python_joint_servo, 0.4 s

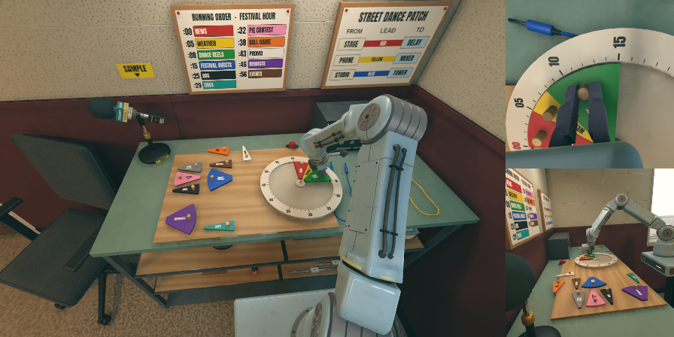R joints 27 50 25 96 131 -56 133, 612 -177 62, 7 -41 -91, -99 -17 0, 12. Torso joints 561. Camera 21 177 702, 71 -7 -71, -9 -100 0
arm.servo_j([0.466, 0.866, 0.438, 1.679, 2.293, -0.976, 2.323])
arm.gripper.move(0.012)
torso.move(0.561)

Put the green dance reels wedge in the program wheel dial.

arm.servo_j([0.460, 0.877, 0.429, 1.679, 2.281, -0.964, 2.332])
arm.gripper.move(0.000)
